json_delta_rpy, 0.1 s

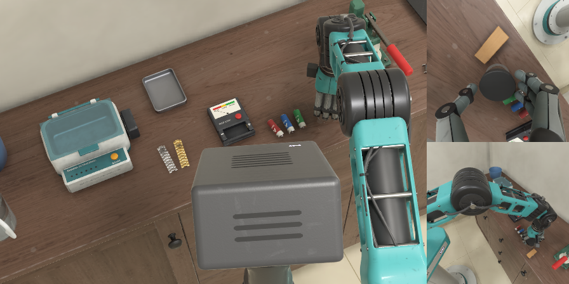R 584 274 52, 0 0 -100, -99 -12 0, 62, tips 0 -40 122, 19 32 123, 0 38 123, -19 33 123. Camera -247 96 1244, 46 27 -85, 39 -92 -8

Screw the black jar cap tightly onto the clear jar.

{"arm": {"position": {"x": -0.1, "y": 0.0, "z": 3.5}, "rotation": {"roll": -0.3, "pitch": 0.7, "yaw": 0.0}, "grip": 0.57}}
